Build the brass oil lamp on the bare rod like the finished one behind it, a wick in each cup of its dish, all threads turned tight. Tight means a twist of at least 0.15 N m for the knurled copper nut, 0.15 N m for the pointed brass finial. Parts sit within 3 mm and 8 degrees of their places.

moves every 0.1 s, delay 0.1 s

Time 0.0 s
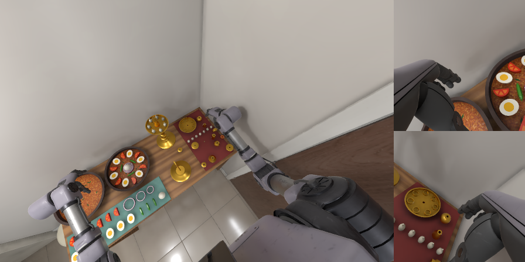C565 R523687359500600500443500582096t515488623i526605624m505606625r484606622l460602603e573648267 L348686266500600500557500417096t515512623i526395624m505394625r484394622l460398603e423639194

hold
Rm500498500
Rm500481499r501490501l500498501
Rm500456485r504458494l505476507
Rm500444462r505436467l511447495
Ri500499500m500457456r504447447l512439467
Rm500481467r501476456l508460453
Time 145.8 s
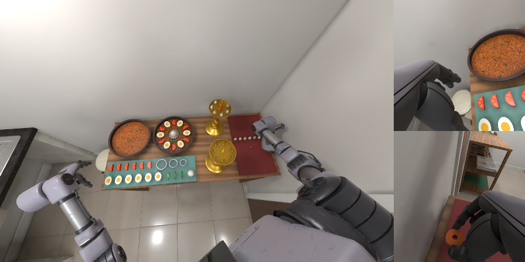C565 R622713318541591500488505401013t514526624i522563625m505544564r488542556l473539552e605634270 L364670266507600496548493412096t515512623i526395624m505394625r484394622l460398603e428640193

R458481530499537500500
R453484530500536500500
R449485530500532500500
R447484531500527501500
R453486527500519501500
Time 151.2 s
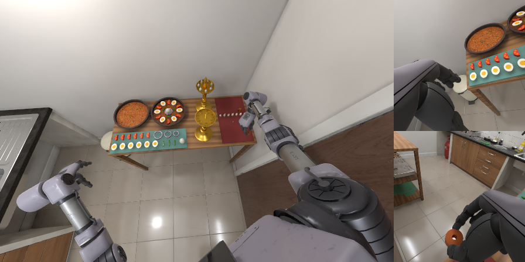C565 R585698342527591470419505441013t515526624i522563625m505545563r488543556l472540551e586625300 L366668269507600496547493412096t515512623i526395624m505394625r484394622l460398603e430638195

hold
R490494505500504500500
R478488512500508500500
R464480520500511500500
R454475525500514500500
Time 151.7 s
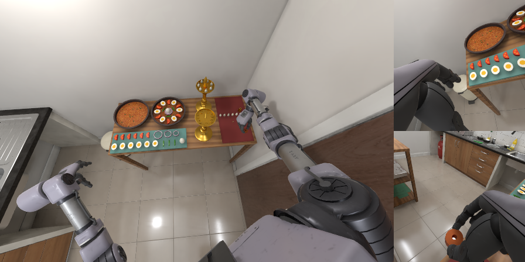C565 R576693347524591467413505450013t515526624i522563625m505545563r488543556l472540551e583624302 L366668269507600496547493412096t515512623i526395624m505394625r484394622l460398603e430638195

R448472528500516500500
R447471529500517500500
R447471529500517501500
R445471530500519501500
R443474528500521500500
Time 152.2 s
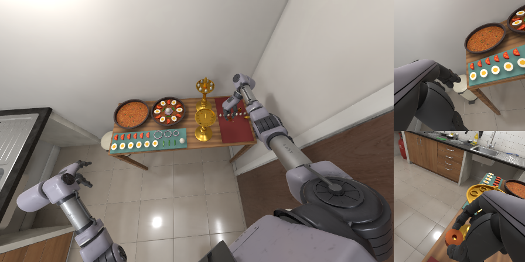C565 R546677362512591461402505481013t515526624i522563625m505545563r488543556l472540551e569616311 L366668269506600496547493412096t515512623i526395624m505394625r484394622l460398603e430638195

R443478523500521500500
R443482515500520500500
R446486510500517501500
R460491505501511501500
R474494503501506500500
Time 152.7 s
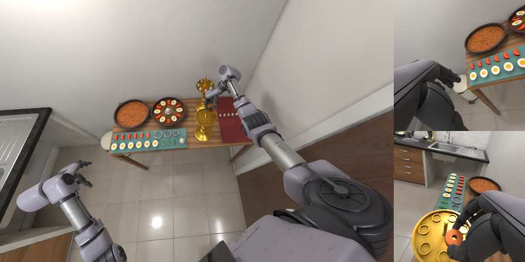C565 R517668370499591459401504513013t515526624i522563625m505545563r488543556l472540551e558616311 L366668269506600496547493412096t515512623i526395624m505394625r484394622l460398603e430638195

R489498501500503500500
hold
hold
hold
hold
R500500501
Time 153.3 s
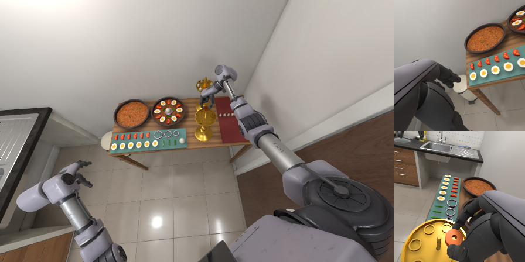C565 R514667370498591459401504515013t515526624i522563625m505545563r488543556l472540551e557617310 L366668269507600496547493412096t515512623i526395624m505394625r484394622l460398603e430638195

hold
hold
hold
R499500493
R498500485
R499502483t506523493
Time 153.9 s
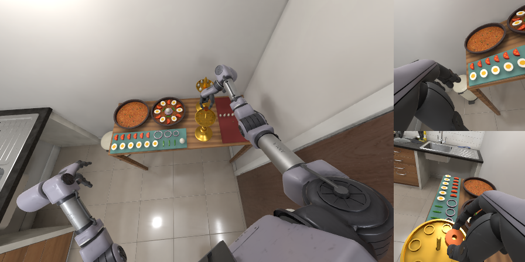C565 R514667368498591459401504515013t515526624i522563625m505545563r488543556l472540551e559620308 L366668269507600496547493412096t515512623i526395624m505394625r484394622l460398603e430638195

R500501486
R500501492
R500502497
R499505501
R500507501
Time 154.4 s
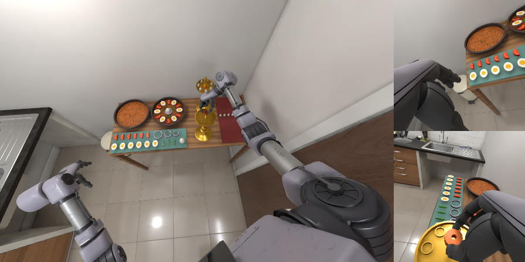C565 R514668363498591459401504515013t517526624i522563625m505545563r488543556l472540551e561624304 L366668269507600496547493412096t515512623i526395624m505394625r484394622l460398603e430638195

R500505500
hold
Rt502524492
hold
R500502500
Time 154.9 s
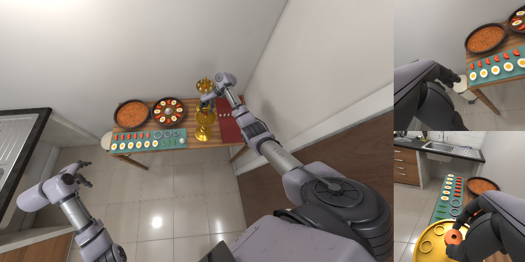C565 R514670363498591459401504515013t517526624i522563625m505545563r488543556l472540551e561624305 L366668269507600496547493412096t515512623i526395624m505394625r484394622l460398603e430638195

R500512500
R500523500
R500525500t505523493
R500521500
R500512500
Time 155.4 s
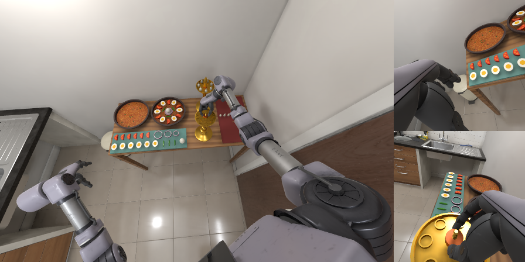C565 R514679363498591459401504515013t515526624i522563625m505545563r488543556l472540551e558623305 L366668269507600496547493412096t515512623i526395624m505394625r484394622l460398603e430638195

R500504500
hold
hold
R499500500501495500500t502512497i499489496
R499500500503488500500t501500500i500499500
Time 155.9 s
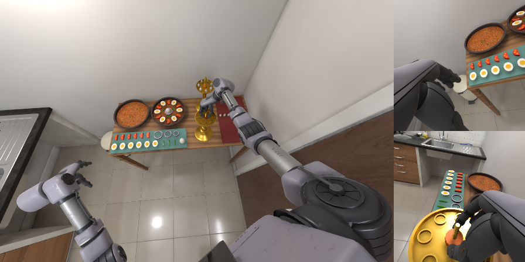C565 R514681363498591459401504514013t515526624i522564625m505545563r488543556l472540551e558623305 L366668269507600496547493412096t515512623i526395624m505394625r484394622l460398603e430638195

R498499499509476502500t500499500i500501500
R498498497515465504500
R499499496517458506500t499500500i500501500
R501499496517455509500t499500500
R501498497514455511500t499498500i500502500
